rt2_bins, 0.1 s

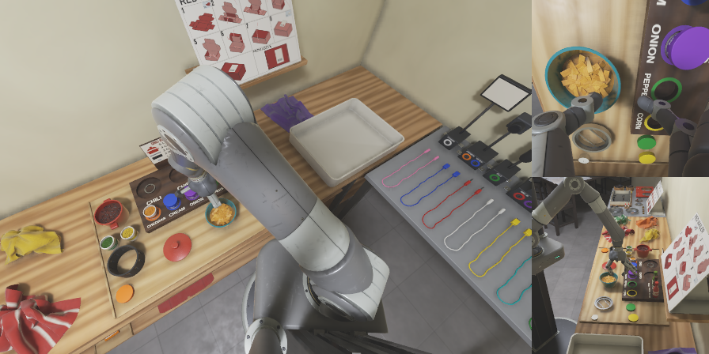R 386 389 115, 4 -6 -100, 83 56 0, 51, tips 0 -38 176, 30 122 159, 0 36 178, -30 124 157. Base. Camera 7 159 922, 51 2 -86, 4 -100 0

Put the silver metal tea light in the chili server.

0 132 110 128 126 127 128 170 128 128 128 128 128 128 128 128 128 128 128 128 128 128 128
